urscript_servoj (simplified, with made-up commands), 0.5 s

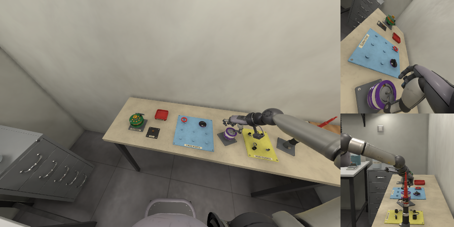R joints 138 72 21 93 -43 -41 -59, 484 -326 91, 0 0 -100, 67 74 0, 29, tips 13 11 91, 13 68 91, 6 36 58, -8 34 51. Torso joints 730. Base. Camera 128 -2 620, 66 1 -75, 2 -100 0
servoj([2.4069, 1.2547, 0.3582, 1.6180, -0.7449, -0.7204, -1.0273])
rq_move(163)
set_thumb([0.013, 0.011, 0.091])
set_index([0.013, 0.068, 0.091])
set_middle([0.006, 0.036, 0.058])
set_ring([-0.008, 0.034, 0.051])
set_torso([0.730])
set_base([0.000, 0.000, 0.0000])

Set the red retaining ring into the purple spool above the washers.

servoj([2.1361, 0.8899, 0.5368, 1.5841, -0.5821, -0.5095, -0.9213])
rq_move(159)
set_thumb([0.013, 0.010, 0.091])
set_index([0.013, 0.069, 0.091])
set_middle([0.006, 0.036, 0.062])
set_ring([-0.008, 0.034, 0.056])
